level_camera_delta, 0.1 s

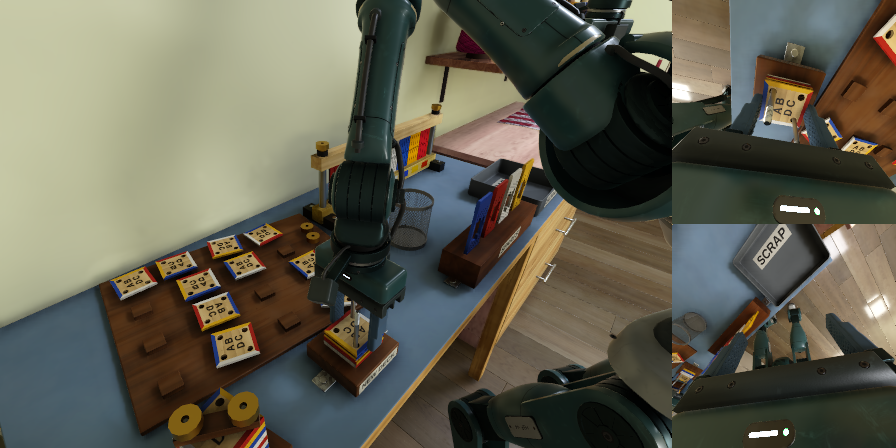R 517 137 782, 0 100 0, 96 0 29, 110. L 32 378 332, 0 100 0, -73 0 68, 58. Base. Camera 439, 1 53 84, 100 -2 0

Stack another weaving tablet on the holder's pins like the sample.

R500500500 L500503500500500500491 B500500500
